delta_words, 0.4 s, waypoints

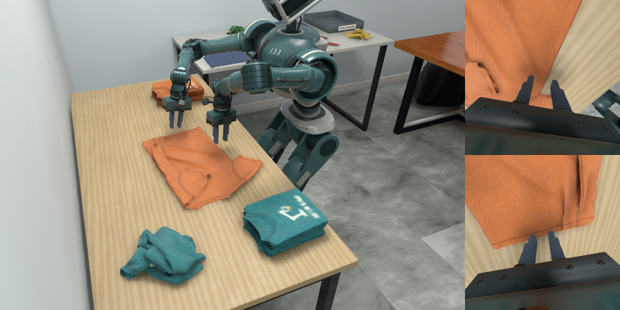R -242 779 1338, -16 98 -8, -86 -18 -48, 24. L -48 775 1219, -5 99 -11, 79 10 60, 34. Base. Camera 1619, 0 57 82, 100 0 0

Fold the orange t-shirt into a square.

R right 86 down 10 away 38 tipaway 3 tipright 5 open 8 L right 116 down 11 near 59 tipnear 2 ccw 19 tipright 8 B500500500
